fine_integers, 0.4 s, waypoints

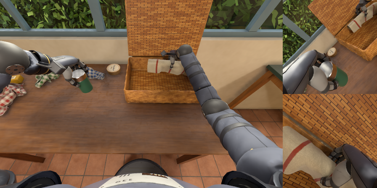R 772 -207 115, 20 -1 -98, 98 -1 20, 52, tips 15 8 124, 21 75 126, 4 75 126, -13 72 121, -28 69 109. L 463 259 263, 14 -4 -99, -96 25 -14, 48, tips 15 -14 125, 21 -76 125, 4 -76 125, -13 -70 122, -27 -72 109. Base. Head 0 52. Camera 126 0 584, 62 0 -79, 0 -100 0
77186,-20654,11517,21221,20962,2082,5229,1524,773,12432,2072,7513,12567,355,7492,12575,-1253,7169,12125,-2804,6882,10948,46292,25931,26277,-18593,24177,-1710,4768,1518,-1350,12459,2108,-7602,12532,394,-7634,12539,-1257,-6982,12183,-2745,-7178,10935,0,0,0,11,9070

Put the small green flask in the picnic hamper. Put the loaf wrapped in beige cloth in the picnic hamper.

77177,-20625,10300,21211,20936,2106,3775,1573,2852,12236,2045,6164,12294,382,6743,12377,-1243,7038,12097,-2791,6912,10945,46224,25932,26395,-18589,24172,-1714,3294,1541,-3239,12161,2027,-6609,12365,445,-6919,12382,-1259,-6974,12185,-2731,-7188,10934,0,0,-1,8,9070
